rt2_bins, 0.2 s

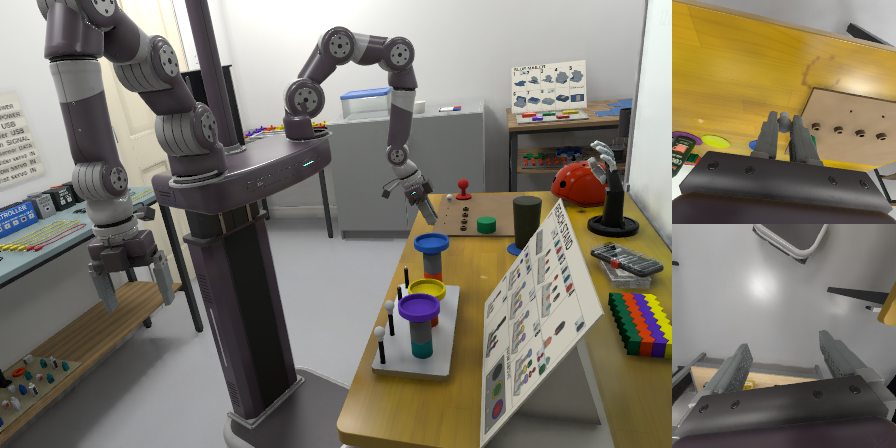R 174 -444 982, 0 -1 -100, 78 62 -1, 94. L 307 406 826, 36 15 -92, -35 94 1, 20. Base. Camera 930 -759 1364, -61 70 -37, 78 61 -13

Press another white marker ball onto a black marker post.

0 128 128 128 128 128 128 0 139 91 133 128 128 128 255 128 128 128
